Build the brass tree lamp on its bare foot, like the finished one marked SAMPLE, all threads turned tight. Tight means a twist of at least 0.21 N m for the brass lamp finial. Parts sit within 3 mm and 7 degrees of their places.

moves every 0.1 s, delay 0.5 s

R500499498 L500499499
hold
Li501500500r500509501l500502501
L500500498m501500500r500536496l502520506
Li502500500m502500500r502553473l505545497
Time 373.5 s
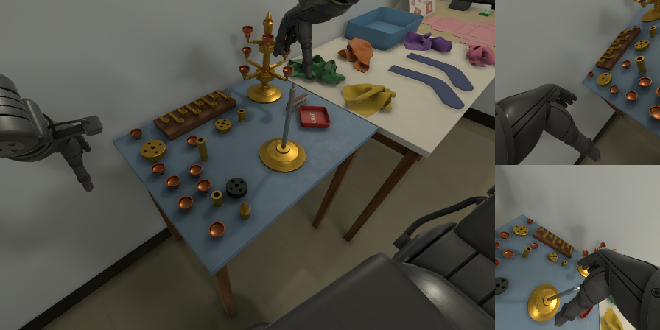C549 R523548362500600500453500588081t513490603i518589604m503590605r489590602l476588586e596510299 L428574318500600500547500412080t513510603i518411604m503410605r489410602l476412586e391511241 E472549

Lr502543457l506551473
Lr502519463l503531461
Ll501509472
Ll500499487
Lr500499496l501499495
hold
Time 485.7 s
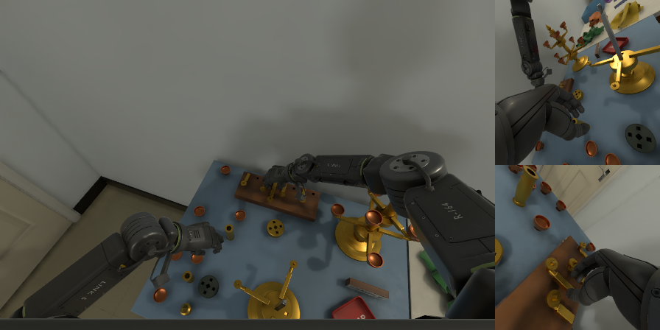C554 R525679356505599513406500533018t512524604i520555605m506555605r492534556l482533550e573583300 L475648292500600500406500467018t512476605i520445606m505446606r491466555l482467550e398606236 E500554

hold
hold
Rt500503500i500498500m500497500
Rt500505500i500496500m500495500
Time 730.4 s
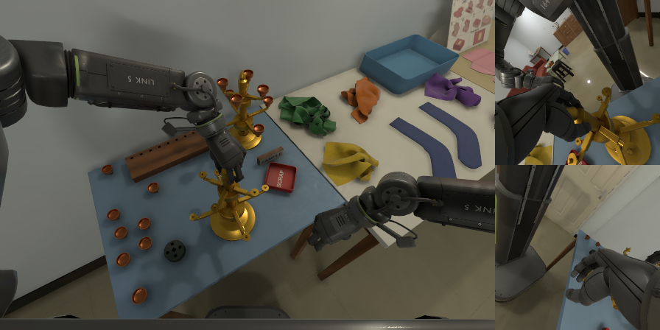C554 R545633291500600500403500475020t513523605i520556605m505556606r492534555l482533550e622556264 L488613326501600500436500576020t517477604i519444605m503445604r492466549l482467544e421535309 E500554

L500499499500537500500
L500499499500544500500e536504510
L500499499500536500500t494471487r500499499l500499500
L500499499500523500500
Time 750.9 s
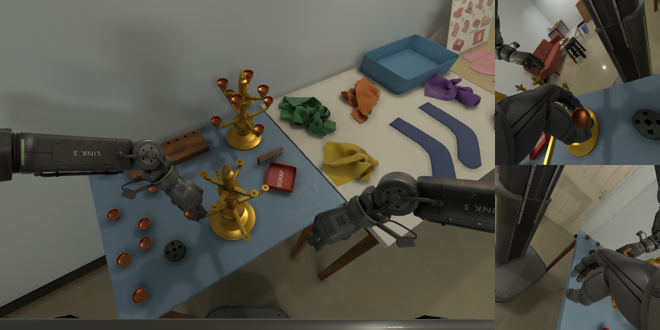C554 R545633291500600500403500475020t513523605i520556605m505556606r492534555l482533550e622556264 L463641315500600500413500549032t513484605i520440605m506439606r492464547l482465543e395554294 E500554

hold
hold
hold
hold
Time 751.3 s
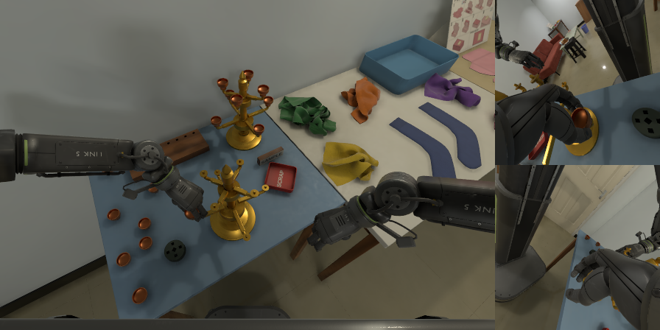C554 R545633291500600500403500475020t513523605i520556605m505556606r492534555l482533550e623556264 L463642315500600500413500549032t513484605i520440605m506439606r492464547l482465543e395555294 E500554

hold
Lt500493499i500503500m500504499
Lt499500500i500501500m500501500
Lt500501500i500499500m500499500
Lt500501500i500498500m500498500
L500500499t500502500i500497500m500497500
Lt500503500i500497500m500497500
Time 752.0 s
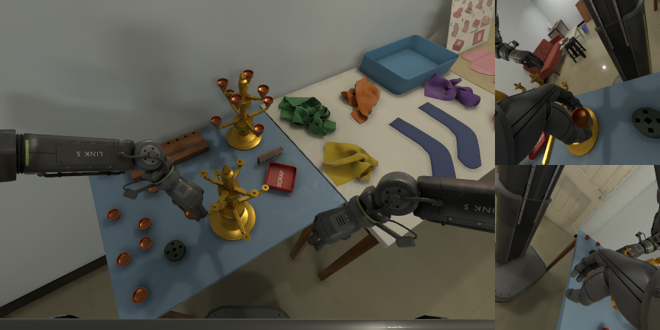C554 R545633292500600500403500475020t513523605i520556605m505556606r492534555l482533550e623556265 L463642316500600500413500549032t514484605i520440605m506439606r492464547l482465543e395555294 E500554

Lt499507500i500492500m500491500r500500502l500500502
Lt499507500i500491500m500491500r500501503l500501503
Lt499505500r500502506l500502505
Ll500501503
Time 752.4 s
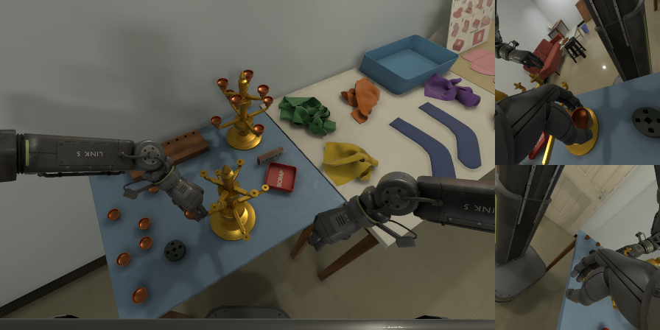C554 R545633292500600500403500475020t513523605i520556605m505556606r492534555l482533550e622556265 L463642316500600500413500549036t514487605i520438606m506438606r492464547l482465543e395555294 E500554

Lr500500502l500500503
Lr500500502
Lt500499500
L500499499r500500502l501500501
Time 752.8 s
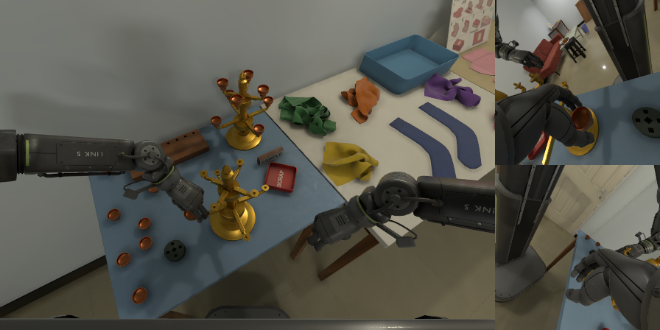C554 R545633291500600500403500475020t513523605i520556605m505556606r492534555l482533550e622556264 L463642316500600500413500549050t513492605i520430606m506430606r492465549l482466544e395555294 E500554

L500496499
L500490499r500500501
L500485499l500501501
L499480499
L495478503500499500500
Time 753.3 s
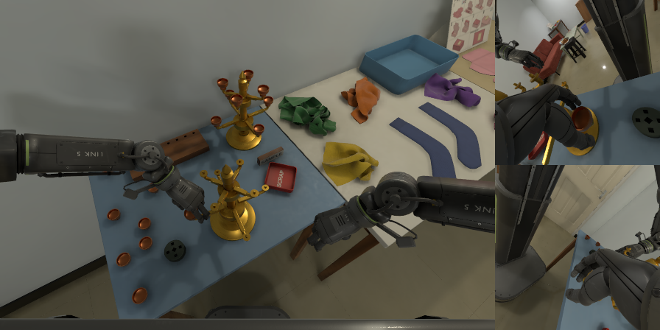C554 R545633291500600500403500475020t513523605i520556605m505556606r492534555l482533550e622556264 L463642316500600500413500549054t513494605i520428606m506427606r492466554l482467549e395555294 E500554

L487476509500496500500
L476484519500491500500
L464498528500484500500
L456513534500476500500
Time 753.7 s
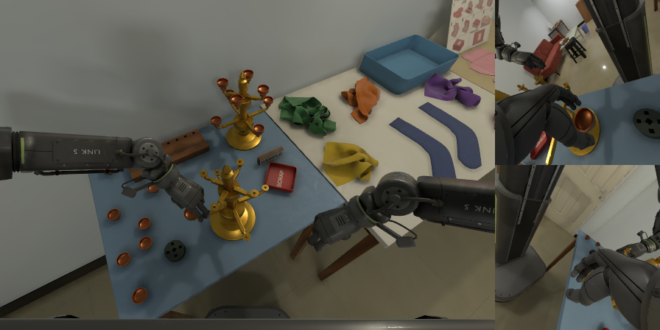C554 R545633291500600500403500475020t513523605i520556605m505556606r492534555l482533550e622556264 L463639316500600500413500549054t513494605i520428606m506427606r492466555l482467550e395554294 E500554

L452525535500470500500
L451532534500466500500
L451536533501463500500
L451536534501462501500
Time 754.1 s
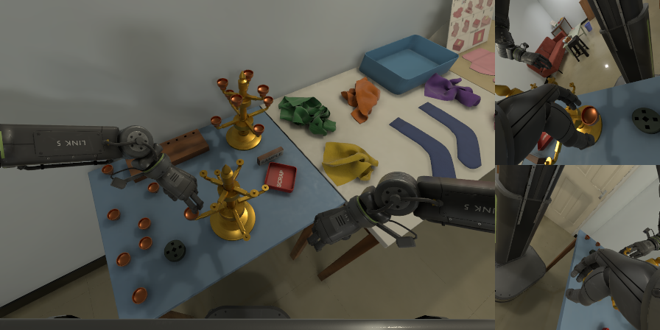C554 R545633291500600500403500475020t513523605i520556605m505556606r492534555l482533550e622556264 L458633320500600500410500544054t513494605i520427606m506427606r492466555l482468550e392551291 E500554

L451533536501462501500
L452530539501464501500
L453527541501467501500
L460528537501472501500
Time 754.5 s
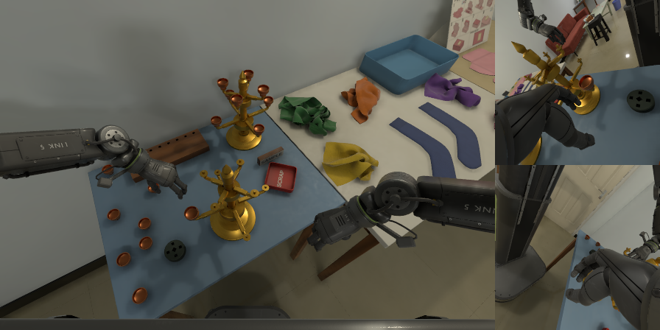C554 R545633291500600500403500475020t513523605i520556605m505556606r492534555l482533550e623556264 L444640331501600500401501513054t513494605i520427606m506427606r492466555l482468550e388554287 E500554

L470531528501478501500
L481531518501485500500
L490528509
L496521503
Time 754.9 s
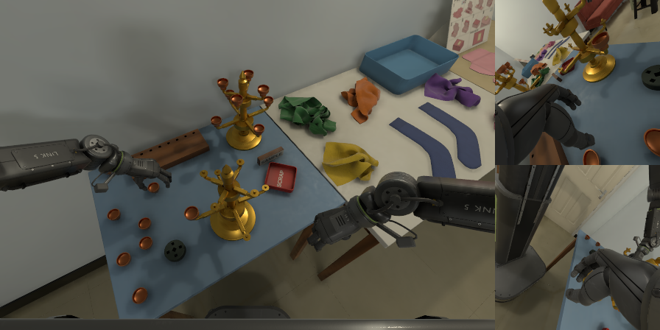C554 R545633292500600500403500475020t513523605i520556605m505556606r492534555l482533550e623556265 L429651343500600500404500472054t513494605i520427606m506427606r492466555l482468550e387561284 E500554

hold
hold
L501502499
hold
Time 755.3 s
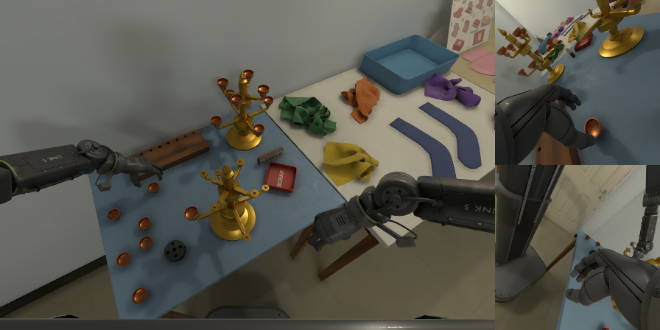C554 R545633291500600500403500475020t513523605i520556605m505556606r492534555l482533550e623556264 L419660353500600500413500451054t513494605i520427606m506427606r492466555l482468550e392569286 E500554

hold
hold
hold
hold
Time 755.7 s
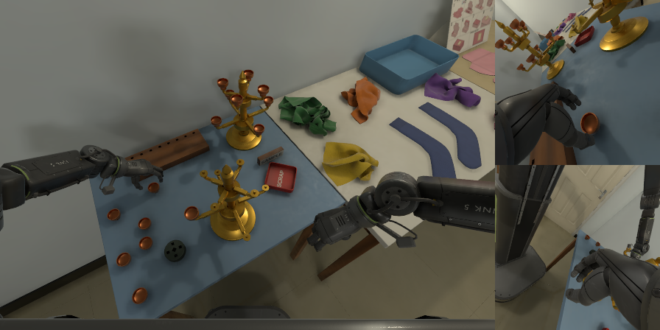C554 R545633291500600500403500475020t513523605i520556605m505556606r492534555l482533550e623556264 L419665353500600500414501449054t513494605i520427606m506427606r492466555l482468550e395573287 E500554

hold
L500504499
L500510499
L500514499
L501515499
L501515498
L500514499
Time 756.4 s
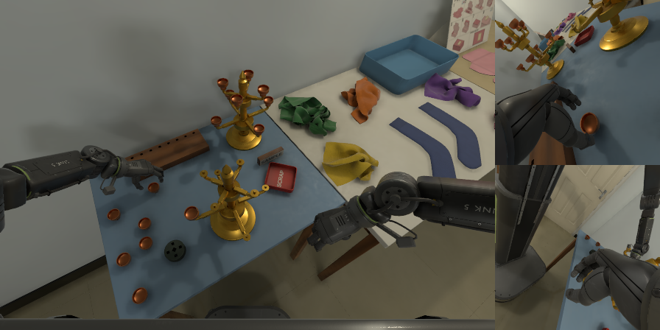C554 R545633291500600500403500475020t513523605i520556605m505556606r492534555l482533550e623556264 L419665353500600501414501449054t513494605i520427606m506427606r492466555l482468550e395574287 E500554

L500510499
hold
hold
hold
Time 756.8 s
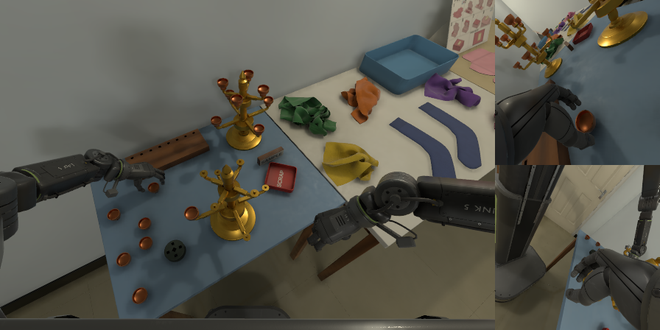C554 R545633291500600500403500475020t513523605i520556605m505556606r492534555l482533550e623556264 L419669353500600500414501449054t513494605i520427606m506427606r492466555l482468550e397577288 E500554

hold
Lt500497500i500503500m499505500
hold
Lt500496500i500504500m500506500
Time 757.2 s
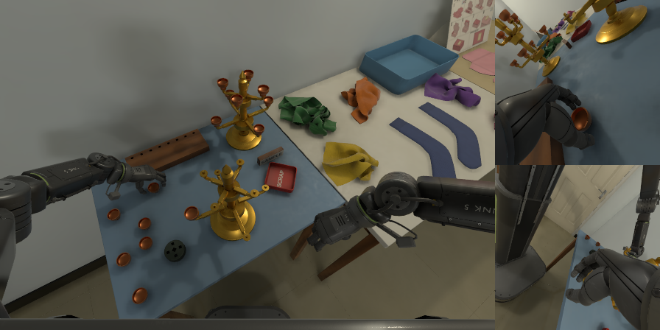C554 R545633291500600500403500475020t513523605i520556605m505556606r492534555l482533550e623556264 L419673353500600500414501449054t513494605i520427606m506427606r492466555l482468550e400580288 E500554

Lt500497500i500504500m500506500
Lt500496500i500504500m500506500
Li500505500m500506500
Lt500496500i500505500m500506500
Lt500496500i500506500m500506500
Lt500500499i500506499m500501499
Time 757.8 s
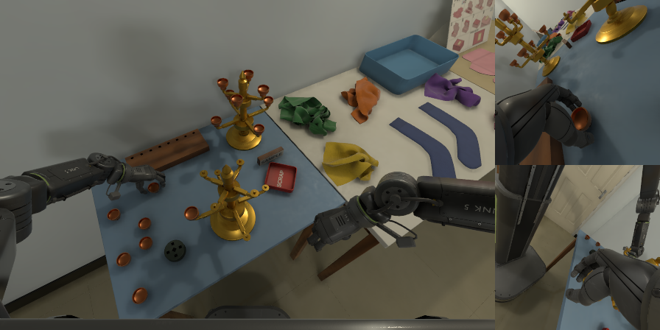C554 R545633291500600500403500475020t513523605i520556605m505556606r492534555l482533550e623556264 L419673353500600500414501449047t513491605i520431606m505432606r492466555l482468550e400580288 E500554

Li500507500
Li500504500
Lt500493500i499501500m500504499
Lt501488499i499502499m500506499r500500498l500499498
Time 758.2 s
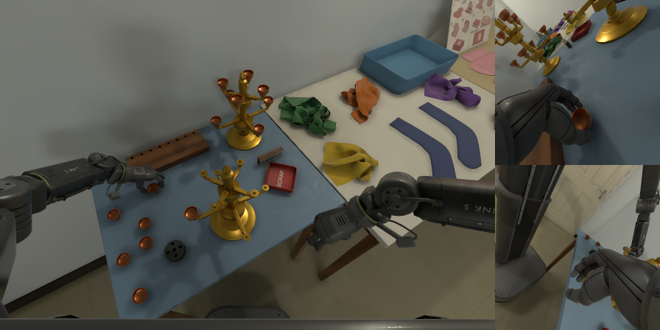C554 R545633291500600500403500475020t513523605i520556605m505556606r492534555l482533550e623556264 L419673353500600500414501449037t513488605i520436606m505439606r492466555l482468550e400580288 E500554

Lt501491499i499501499m500505499l501500498
L500496499t500491499i500503499m500505499r500500497l501500498
L500491499i500504499l501500498
L500486499m500506498r500500498
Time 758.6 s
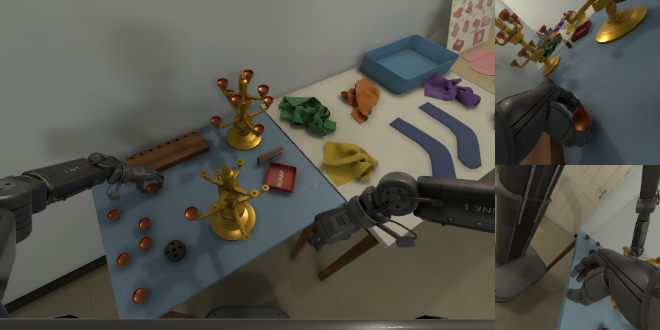C554 R545633291500600500403500475020t513523605i520556605m505556606r492534555l482533550e623556264 L419673353500600500414501449035t513489604i520442606m505440605r492466555l482468550e400580288 E500554

L501482498t500491499r500500498l500500498
L505476498500501500500r500500498l500500498
L514470498500502500500t500490499r500500498
L526464499500504500500r500500498l500499498
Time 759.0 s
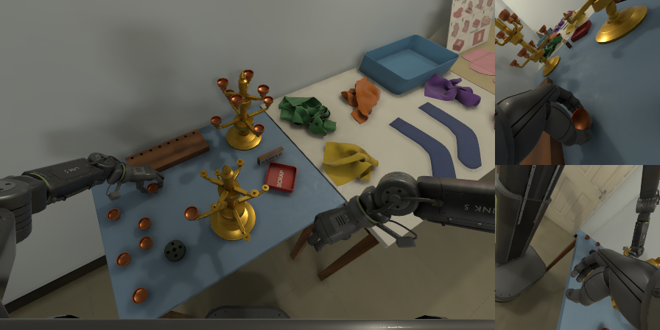C554 R545633291500600500403500475020t513523605i520556605m505556606r492534555l482533550e623556264 L419673353500600500414501449033t513487604i520441605m505441605r492466553l483467548e400580288 E500554

L539459499500505500500t500489498m500506498r500499498
L549457499500506500500t500488498i499505499m500507498
L555457498500507500500l500499499e504463517
L559459497499509500500t500488498r499499499
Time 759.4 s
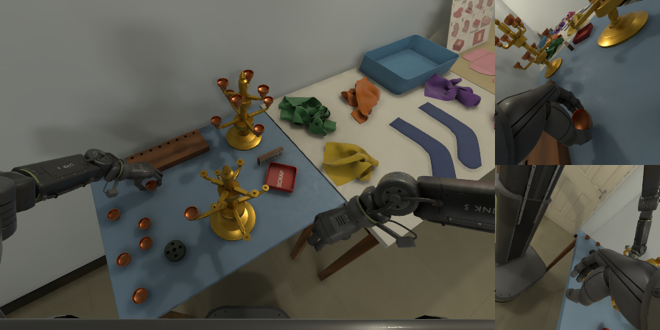C554 R545633291500600500403500475020t513523605i520556605m505556606r492534555l482533550e623556264 L419668353500600501414500449032t513487604i520442605m505441605r492467551l482467546e396576287 E500554

L561460497499509500500
L563462497499509500500
L563464498500509500500
L563467497500509500500
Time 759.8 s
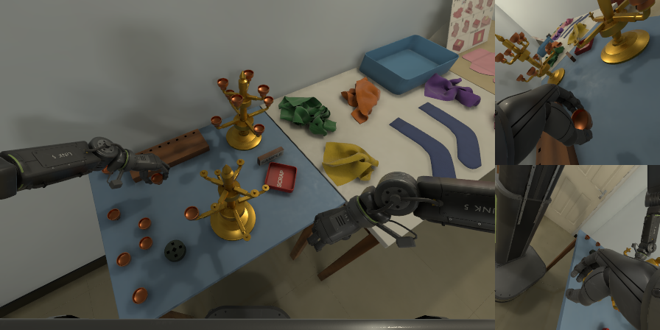C554 R545633291500600500403500475020t513523605i520556605m505556606r492534555l482533550e623556264 L430656353500600501412500453032t513486604i520442605m506441605r492466548l482466544e393565289 E500554

L563470498500508499500
L557479498500507499500
L547492498
L533505498500503500500
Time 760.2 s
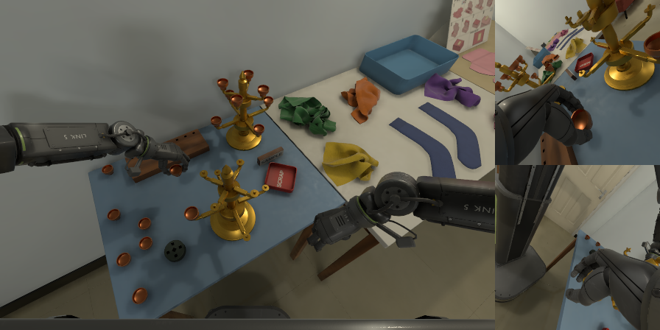C554 R545633291500600500403500475020t513523605i520556605m505556606r492534555l482533550e623556264 L449643353500600500408500462032t513486604i520442605m506441605r491465548l482465543e397554295 E500554

L518513498m499508497r500499499
L507514498
L501510498
hold
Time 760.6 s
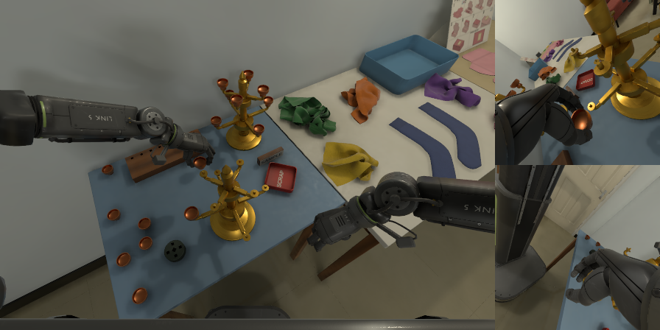C554 R545633291500600500403500475020t513523605i520556605m505556606r492534555l482533550e622556264 L471633352500600500404500471032t513486604i520442605m506441605r491465548l482465543e408545304 E500554

hold
hold
hold
hold
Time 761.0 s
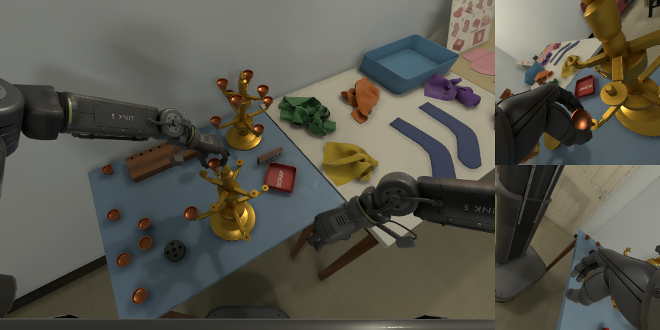C554 R545633291500600500403500475020t513523605i520556605m505556606r492534555l482533550e622556264 L477637352500600500404500473032t513486604i520442605m505442605r491464547l482465543e412547306 E500554

hold
hold
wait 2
L502500499
L503501499
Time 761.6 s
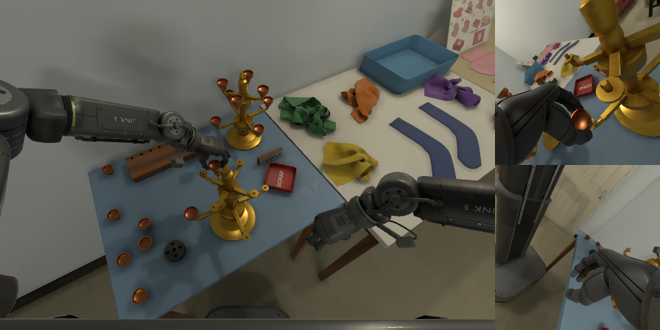C554 R545633291500600500403500475020t513523605i520556605m505556606r492534555l482533550e622556264 L477638352500600500404500473032t513487604i520442605m505442605r491464547l482465543e413548306 E500554

L503504499
L502505499
L500505499
L499505499
L499505499
L500504499
L501503498
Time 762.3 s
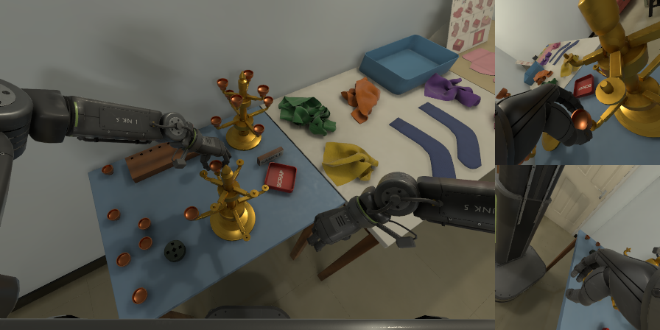C554 R545633291500600500403500475020t513523605i520556605m505556606r492534555l482533550e622556264 L478639352500600500404500473032t513487604i520442605m505442605r491464547l482465543e413549306 E500554

L501503498t499488498i500504499
L501502498
L501502498
hold
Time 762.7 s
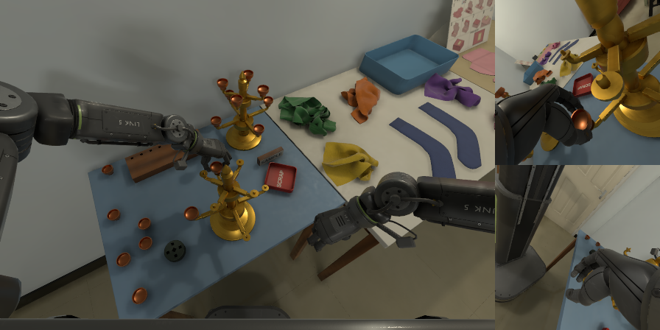C554 R545633291500600500403500475020t513523605i520556605m505556606r492534555l482533550e622556264 L478641352500600500404500473032t513487604i520442605m505442605r491464547l482465543e414550307 E500554

hold
hold
hold
hold
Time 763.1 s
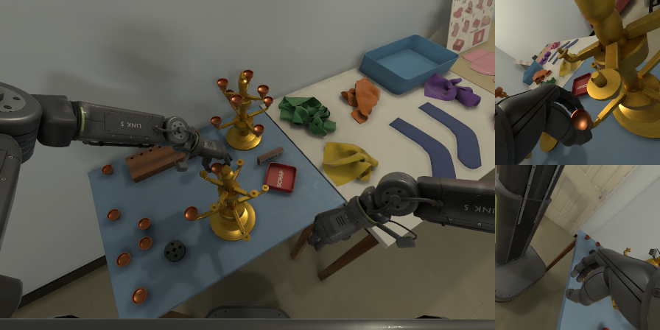C554 R545633291500600500403500475020t513523605i520556605m505556606r492534555l482533550e622556264 L478642351500600500404500473032t512487604i520442605m505442605r491464547l482465543e414551307 E500554

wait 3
Lt500494500i500502500m500504499
Lt501500500i500501500m500501500
Lt500501500i500499500m500499500
Lt500501500i500498500m500498500
Lt500501500i500497500m500497500
Lt500502500i500496500m500497500
Lt500507500i500489500m500490500r500500502l500500501
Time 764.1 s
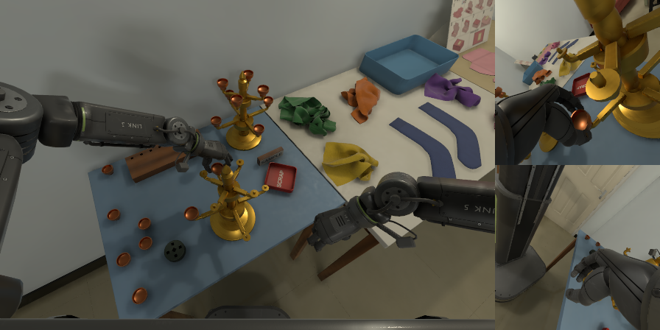C554 R545633291500600500403500475020t513523605i520556605m505556606r492534555l482533550e622556264 L479642351500600500404500473032t512487604i520443605m505442605r491464547l482465543e414552307 E500554

Lt500507500i500488500m500489500r500501503l500502505
Lt501504500r500501506
Lt501500500m501496500r500501505l500500502
Lr500500503l501500501
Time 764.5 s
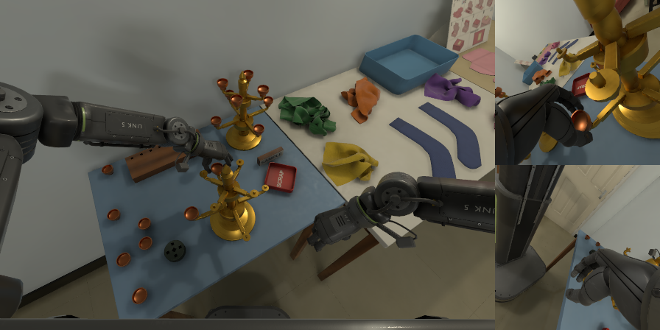C554 R545633291500600500403500475020t513523605i520556605m505556606r492534555l482533550e622556264 L479642351500600500404500473036t512489604i520441605m505439605r491464547l482465543e414552307 E500554

Lr500500502l501500501
Lt500499500
Ll500500501
L499496499r500500501l500500502
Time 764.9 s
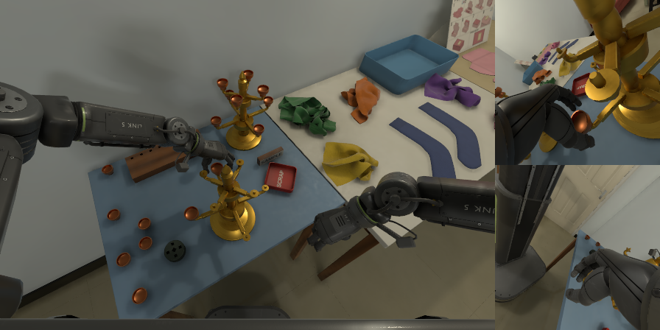C554 R545633291500600500403500475020t513523605i520556605m505556606r492534555l482533550e622556264 L479642351500600500404500473054t512496605i520429605m505429605r491465551l482467547e414552307 E500554

L499490499
L499484499
L499479499
L494475499500499500500
L484470499500498500500
L469471497500496500500
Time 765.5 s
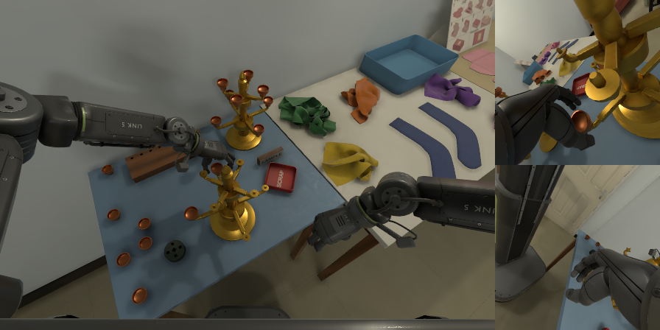C554 R545633291500600500403500475020t513523605i520556605m505556606r492534555l482533550e622556264 L479642351500600500404500473054t513494605i520428605m505427605r492466555l482467549e414551307 E500554

L453478494500494500500
L442488487500493499500e455496469
L436495479500492499500e448505460
L436499471499492500500e445511451
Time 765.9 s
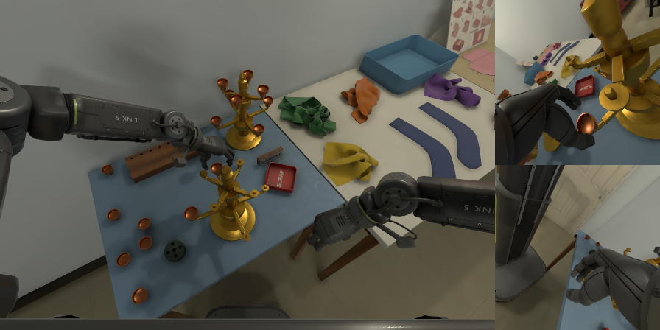C554 R545633291500600500403500475020t513523605i520556605m505556606r492534555l482533550e622556264 L478636351500600500404500473054t513494605i520428605m506427605r492466555l482467550e413547307 E500554

L437500466499491500500e447515446
L439502463499490500500e450516440
Re499499502 L440502461500490500500e456519435
L441503460500489501500e462518432
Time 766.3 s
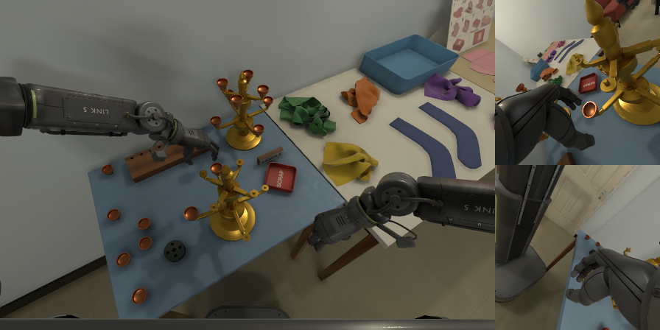C554 R545633291500600500403500475020t513523605i520556605m505556606r492534555l482533550e622556264 L466629350500600501405500467054t513494605i520428605m506427605r492466555l482467550e403541300 E500554

L441504458500489501500e469512434
L443507456500489501500e476508435
L447510454500489500500e482506437
L452516452499489500500
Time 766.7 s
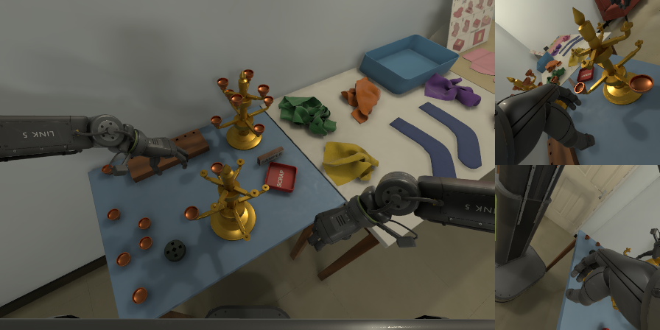C554 R545633291500600500403500475020t513523605i520556605m505556606r492534555l482533550e623556264 L446628341501600500409501458054t513494605i520428605m506427605r492466555l482467550e386544284 E500554

L458522449499490500500
L468530447499490500500
L480538447500491501500
L491544450500491501500
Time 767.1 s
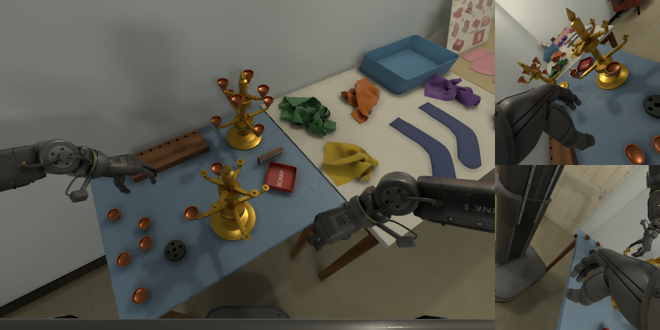C554 R545633292500600500403500475020t513523605i520556605m505556606r492534555l482533550e623556265 L426630329500600501415501447054t513494605i520428605m506427605r492466555l482467550e374549262 E500554

L500549453500493500500
L503547462500494500500
L502539473500495500500
Re499500499 L500531482e502509515
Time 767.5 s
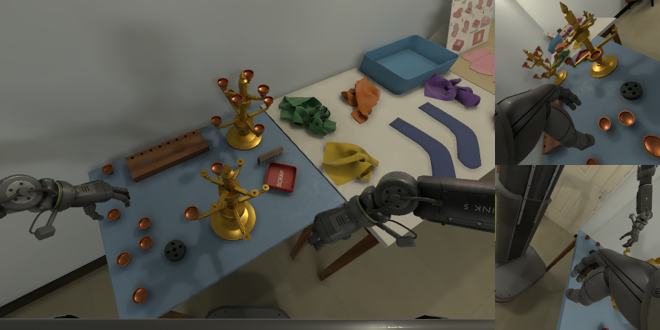C554 R545633292500600500403500475020t513523605i520556605m505556606r492534555l482533550e623556265 L412636313500600500422501438054t513494605i520428605m506427605r492466555l482467550e370551244 E500554

L500527487499498501500
L500526491499498501500
L500528494
L501520496
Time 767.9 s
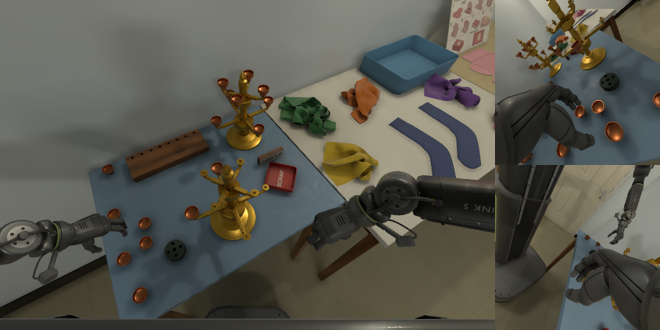C554 R545633292500600500403500475020t513523605i520556605m505556606r492534555l482533550e623556265 L410651299501600501427501431054t513494605i520428605m506427605r492466555l482467550e370552241 E500554

L501510496501499500500
L500503498
hold
hold
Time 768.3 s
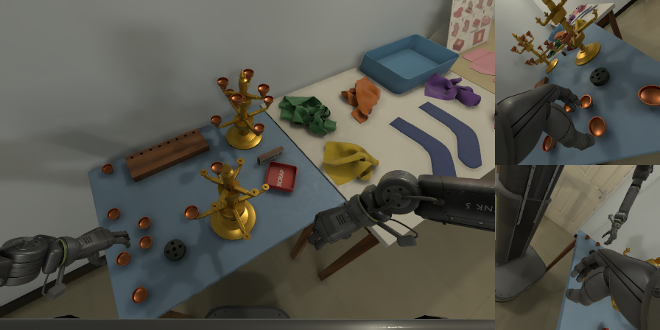C554 R545632292500600500403500475020t513523605i520556605m505556606r492534555l482533550e623555265 L410659295500600500429500429054t513494605i520428605m506427605r492466555l482467550e370554245 E500554

hold
hold
hold
hold
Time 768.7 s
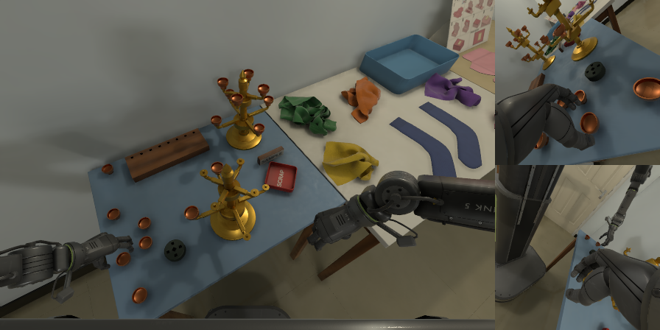C554 R545633292500600500403500475020t513523605i520556605m505556606r492534555l482533550e623555265 L410664293500600500430500428054t513494605i520428605m506427605r492466555l482467550e371558245 E500554

L501505499
L501510499
L501515499
L500516499
L500516499
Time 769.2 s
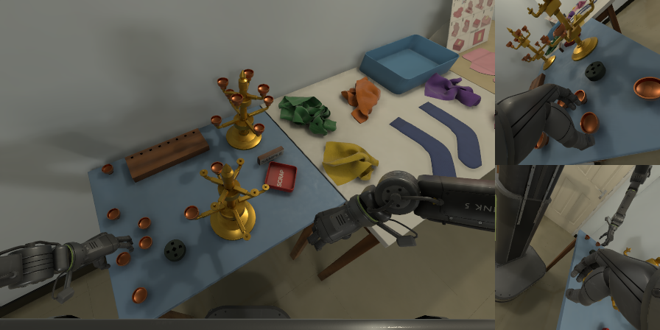C554 R545633292500600500403500475020t513523605i520556605m505556606r492534555l482533550e623555265 L410664294500600500430500428054t513494605i520428605m506427605r492466555l482467550e371558245 E500554

L500514499
L500510499
hold
hold
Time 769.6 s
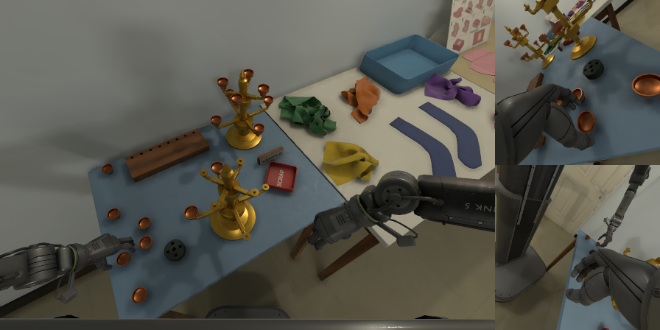C554 R545633292500600500403500475020t513523605i520556605m505556606r492534555l482533550e623555265 L410668294500600500430500428054t513494605i520428605m506427605r492466555l482467550e371560246 E500554

hold
hold
Lt500495500i499506500m500505500
hold
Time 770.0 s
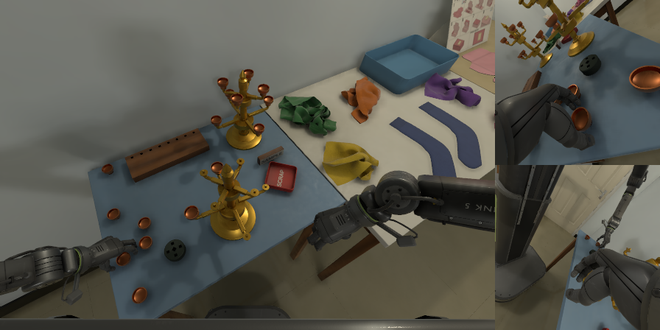C554 R545633292500600500403500475020t513523605i520556605m505556606r492534555l482533550e623555265 L410672294500600500430500428054t513494605i520428605m506427605r492466555l482467550e372564246 E500554

Lt500495500i500505500m500505500
Lt500496500i500505500m500505500
Lt500496500i500505500m500505500
Lt500496500i500505500m500505500
Lt500496500i500505500m500505500
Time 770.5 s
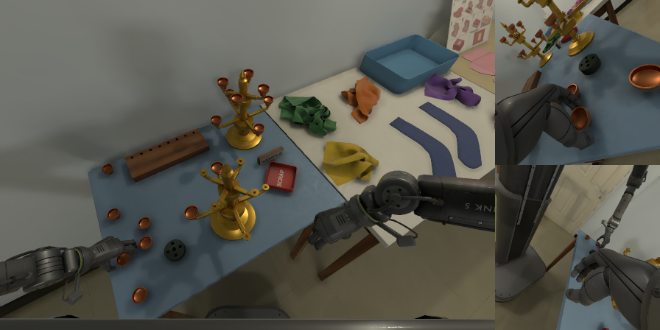C554 R545633292500600500403500475020t513523605i520556605m505556606r492534555l482533550e623555265 L410672294500600500430500428049t513492605i520431605m505430605r492466555l482467550e373565246 E500554

Lt500496500i500505500m500505500
Lt500499500i500501500m500501500
Lt500494499i500501499m500502499l500500499
Lt500489498i499503499m500503498r500500498l500500498
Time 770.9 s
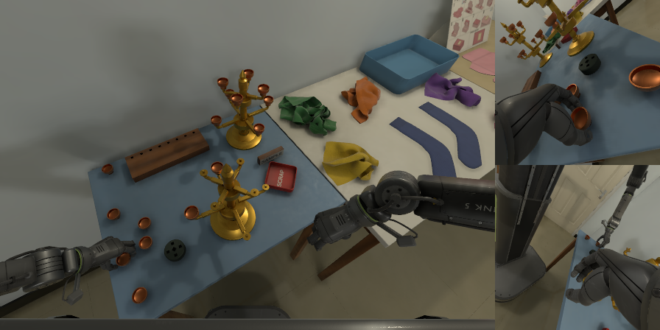C554 R545633292500600500403500475020t513523605i520556605m505556606r492534555l482533550e623555265 L410672294500600500430500428037t513487605i520437605m505436605r492466555l482467550e373565246 E500554

Lt501487498i499505499m500505498l501500498
L501497499r500500498l501500498
L501491499t501488498i500507499m500507499r500500498l501499498
L501485499r500500498
L501481499r500500498l500500498
